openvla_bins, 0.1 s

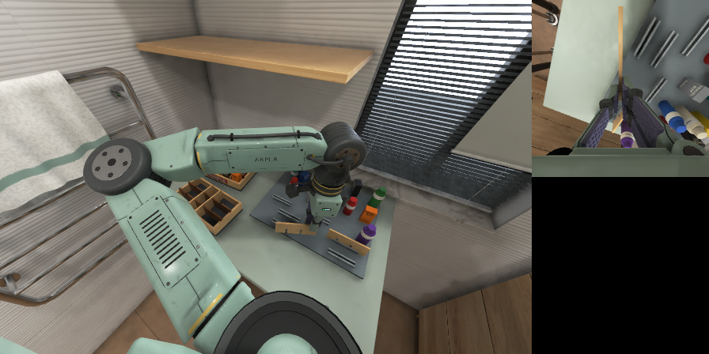R 128 128 479, -1 74 68, 9 -67 73, 4. Base. Camera 545, 0 -72 -69

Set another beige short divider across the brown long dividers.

113 122 134 128 117 119 0 128 128 128
